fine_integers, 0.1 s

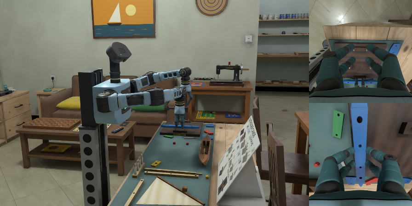R 430 135 72, 1 0 -100, 0 100 0, 20, tips 19 -19 130, 19 18 131, -19 18 131, -19 -19 130. L 431 414 159, 0 -1 -100, 100 1 0, 26, tips 19 21 131, 19 -21 132, -19 -20 131, -19 21 131. Base. Camera 695 -1833 687, -21 95 -23, 98 21 -2
43037,13521,7233,27,31327,33,2004,1857,-1871,13003,1857,1753,13085,-1857,1778,13051,-1857,-1855,13044,43118,41402,15893,22113,22260,-64,2596,1866,2120,13143,1857,-2096,13151,-1857,-2026,13072,-1857,2061,13091,0,0,0

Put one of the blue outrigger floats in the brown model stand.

43049,13450,6964,164,31337,15,553,1857,-434,12503,1857,-429,12095,-1857,-300,12161,-1857,382,12121,43120,41407,15888,22121,22269,-48,2622,1865,2115,13146,1857,-2086,13156,-1857,-2060,13081,-1857,2053,13099,2,3,0
